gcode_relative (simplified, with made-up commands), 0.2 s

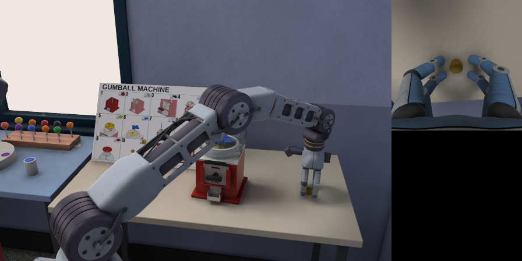R 845 -521 20, -1 0 -100, 100 -8 -1, 44, tips 18 -30 147, 18 30 147, -18 30 146, -18 -30 147. Base. Camera -308 -373 728, 89 18 -41, 19 -98 -1

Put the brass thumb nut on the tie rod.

G91 G1 X0.0 Y0.2 Z-2.4 A0.0 B0.0 C0.0 S44.1
